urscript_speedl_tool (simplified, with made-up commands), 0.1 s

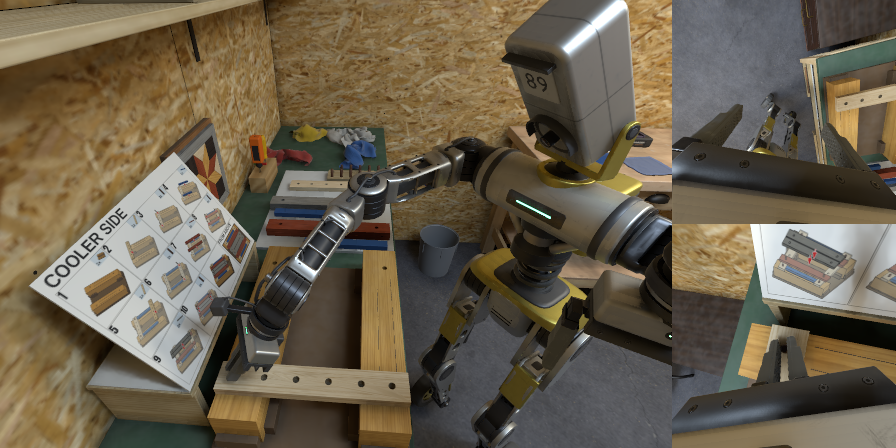R -198 592 341, -54 82 -19, -33 0 94, 11. L 289 348 183, 0 100 0, -86 1 51, 110. Base. Camera 737, -1 60 80, 100 1 0

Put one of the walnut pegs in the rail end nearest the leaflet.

right: speedl(in_tool([-0.003, 0.000, 0.004, 0.00, 0.00, 0.00]), a=5)
right: rq_move(196)
left: speedl(in_tool([0.000, 0.000, 0.000, 0.00, 0.00, 0.00]), a=5)
left: rq_move(0)
set_base([0.000, 0.000, 0.00])
